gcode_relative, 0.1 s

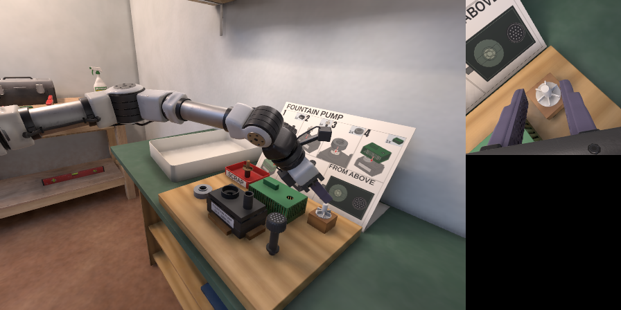R 908 -361 979, 62 -33 -72, -48 -88 -1, 36. Base. Camera 464 -595 1259, 56 73 -39, 81 -59 4

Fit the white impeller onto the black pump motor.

G91 G1 X4.0 Y-2.1 Z-8.1
